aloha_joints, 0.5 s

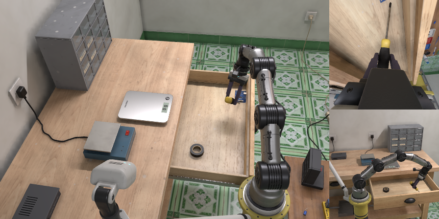R joints 36 53 12 57 13 79 29, 442 -253 114, -14 39 -91, -94 -34 0, 33. Camera -280 536 1215, 58 -34 -74, -56 -82 -6
[0.628, 0.924, 0.214, 0.994, 0.235, 1.376, 0.504, 0.41]

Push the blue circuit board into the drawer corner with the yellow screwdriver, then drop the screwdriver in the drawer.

[0.639, 1.078, 0.123, 0.802, 0.227, 1.505, 0.524, 0.00]
